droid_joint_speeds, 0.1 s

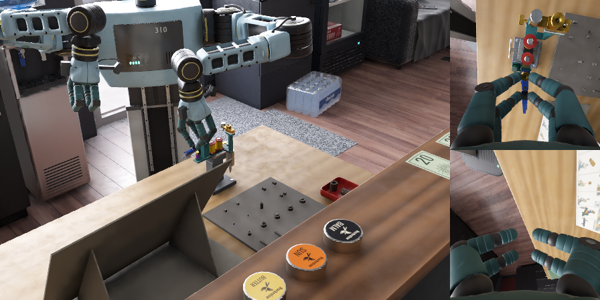R joints 117 41 -96 108 -75 104 -130, 429 -173 1120, 5 -20 -98, 96 26 0, 18, tips 19 -17 109, 19 17 109, -19 17 109, -19 -17 109. L joints 97 37 -97 117 -83 91 121, 376 107 983, -8 9 -99, 74 67 0, 9, tips 18 13 130, 19 -13 131, -19 -11 131, -19 12 130. Torso joints 712. Base. Camera 1593 21 1639, -86 11 -49, 14 99 -3

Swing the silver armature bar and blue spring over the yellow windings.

[0.00, 0.00, 0.00, 0.00, 0.00, 0.00, 0.00, 0.84, 0.000, 0.000, 0.000, 0.000, 0.000, 0.000, 0.000, 0.000, 0.000, 0.000, 0.000, 0.000, -0.01, 0.09, 0.01, -0.02, 0.03, -0.06, 0.96, 1.00, 0.000, 0.000, 0.000, 0.000, 0.000, 0.000, 0.000, 0.000, 0.000, 0.000, -0.012, -0.011, 0.000, 0.000, 0.000, 0.00]
